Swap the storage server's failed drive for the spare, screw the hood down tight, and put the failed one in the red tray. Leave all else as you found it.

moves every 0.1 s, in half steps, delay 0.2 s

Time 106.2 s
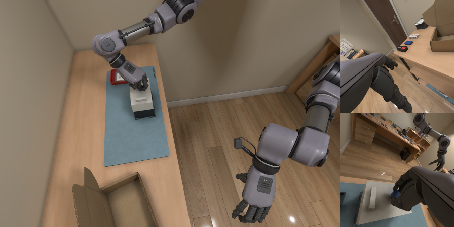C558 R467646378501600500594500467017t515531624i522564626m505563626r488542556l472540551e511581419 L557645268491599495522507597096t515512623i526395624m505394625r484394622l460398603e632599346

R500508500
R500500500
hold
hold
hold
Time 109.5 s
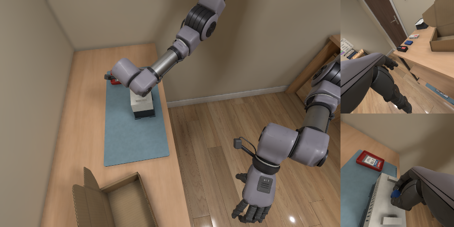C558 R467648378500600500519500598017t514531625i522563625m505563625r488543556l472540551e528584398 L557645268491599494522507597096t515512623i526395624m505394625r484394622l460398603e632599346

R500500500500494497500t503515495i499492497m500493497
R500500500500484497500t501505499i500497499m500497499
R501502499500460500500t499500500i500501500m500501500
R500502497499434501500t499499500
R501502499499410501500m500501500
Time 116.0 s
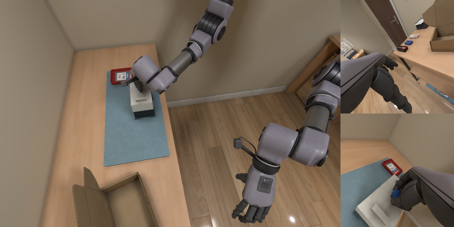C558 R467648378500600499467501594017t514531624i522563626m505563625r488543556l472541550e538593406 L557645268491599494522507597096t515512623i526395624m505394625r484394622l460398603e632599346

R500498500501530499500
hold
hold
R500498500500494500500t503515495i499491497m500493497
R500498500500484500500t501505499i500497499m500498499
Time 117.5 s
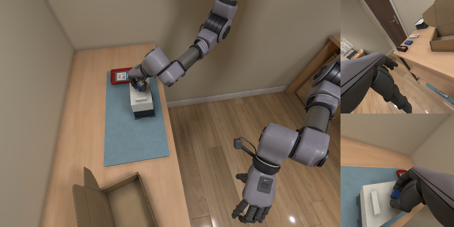C558 R467648378501600501412501548027t515526625i522568626m505569626r488543556l472541550e550601420 L557645268491599495522507597096t515512623i526395624m505394625r484394622l460398603e632599346

R499500501499380501500r500499506l500498505
R499500501497380500500l500500504
R500500500499380499500r500498504
R500500500497380497500l500500502
R499500501497378497500
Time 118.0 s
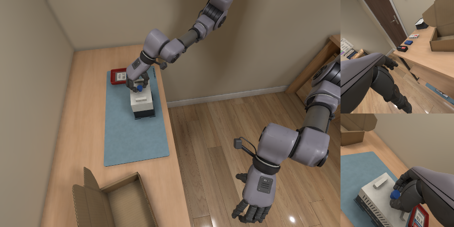C558 R467648378499600502416500446027t515526625i522568626m505568625r489541564l473538558e547602446 L557645268491599495522507597096t515512623i526395624m505394625r484394622l460398603e632599346

R497498503497380497500r500500501
R499498501499380496500
R499498499499380496500
R499498499499382496500
R499498499500380497500
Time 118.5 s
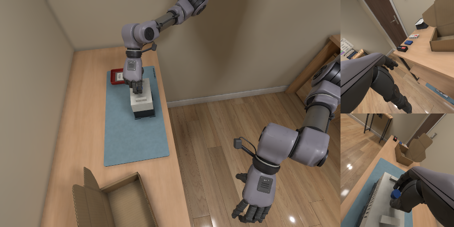C558 R467648379498600501507501400027t515526625i522568626m505568625r489540566l473538560e525592453 L557645268491599495522507597096t515512623i526395624m505394625r484394622l460398603e632599346

R499496499500380497500
R500496497502380496500
R502496496503380497500
R503496497503378497500
R503496497503378497500
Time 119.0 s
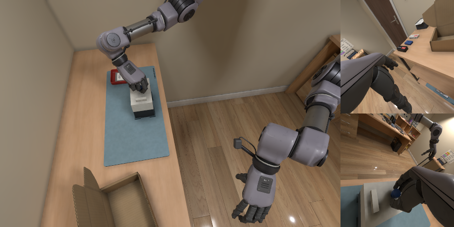C558 R466648379498600499590501456027t515526625i522569626m505568625r489540566l473538560e512583424 L557645268491599494522507597096t515512623i526395624m505394625r484394622l460398603e632599346

R503496497504386499500
R503494497504426499500
hold
R501498501
hold
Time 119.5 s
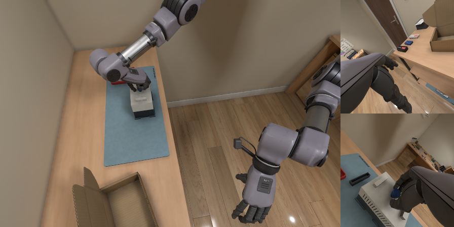C558 R467648378500600499588500548027t515526625i522569626m505568625r489540566l473538560e511568396 L557645268491599494522507597096t515512623i526395624m505394625r484394622l460398603e632599346

Rt500502500i500496500m500498500
Rt500506500i499493500m500495500
Ri499493500m500495500
R500500500500502500500t500505500i500497499m500494500
Rt500501500i500496499m500499500
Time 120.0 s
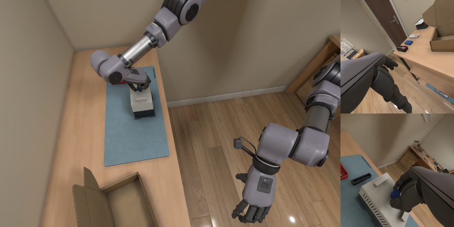C558 R467648378500600500587500549023t515528625i522566626m505566626r489540566l473538560e511568395 L557645268491599495522507597096t515512623i526395624m505394625r484394622l460398603e632599346

R500500500499504501500t501509498i499492498m500496498r500500499l500500499
R500500500500510500500t502516495i499489497m500493497r500500497l500500497
R500500500500522500500m500493497
R499498499500540500500r500500497
R500500500499574501500t502514496r500500497l500500498
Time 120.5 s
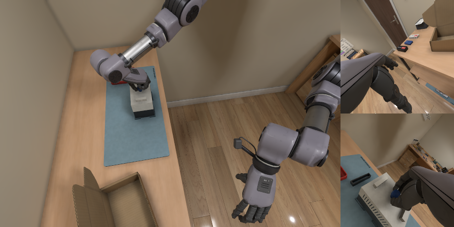C558 R467648378500600500589500546018t514530625i522563626m505563625r489540565l473538559e511569396 L557645268491599495522507597096t515512623i526395624m505394625r484394622l460398603e632599346

R499500501499606501500l500500498
R499500501499620499500t502515495i499489496r500500497l500500498
R499500501499622499500t502517494i499488496m500493497r500500497l500500498
R500500500497622500500t502519494i499487496m500492497l500501498
R501500501497624500500t502519494i499486496r500501497l500501498
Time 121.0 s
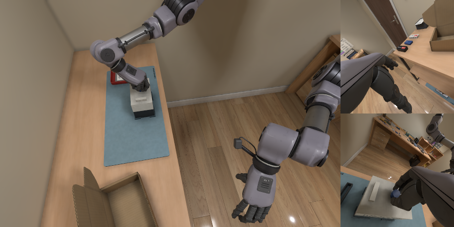C558 R467648378499600500598501478017t515531624i522564626m505563625r489540561l473538555e511579414 L557645268491599495522507597096t515512623i526395624m505394625r484394622l460398603e632599346

R500500500497624500500l500501498
R500500500499626501500t503520493l500501498
R501500499497624503500r500501499
R501500499497626503500
R501500499497626503500
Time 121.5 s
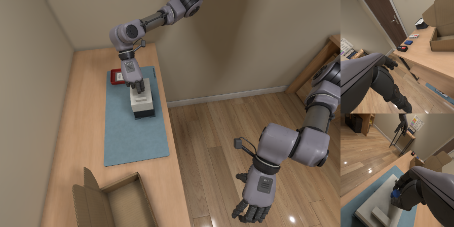C558 R467648378500600502527502404017t514531624i522563626m505562625r488541557l473539552e521590449 L557645268491599495522507597096t515512623i526395624m505394625r484394622l460398603e632599346

R500500497499624501500r500501499l500501499
R500500497500622503500
R499500499501624501500
R500500497501626501500
R499500499503626503500
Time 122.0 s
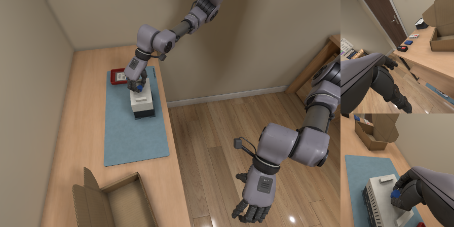C558 R467648378501600500427501432017t514531624i522563626m505562625r488542556l472540551e543600451 L557645268491599495522507597096t515512623i526395624m505394625r484394622l460398603e632599346

R499500499504626502500
R499500499503624500500
R499500499503624500500
R499500499503626500500
R499500499503626500500
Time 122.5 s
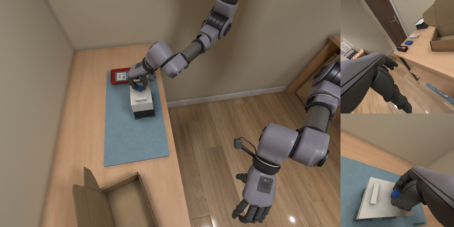C558 R467648378501600499406501534017t514530624i522563626m505562625r488543555l472540550e551602425 L557645268491599494522507597096t515512623i526395624m505394625r484394622l460398603e632599346

R499500499504622499500
R499498499503624497500
R499498499501614499500t506521493i499488496
R500498500501576499500
hold
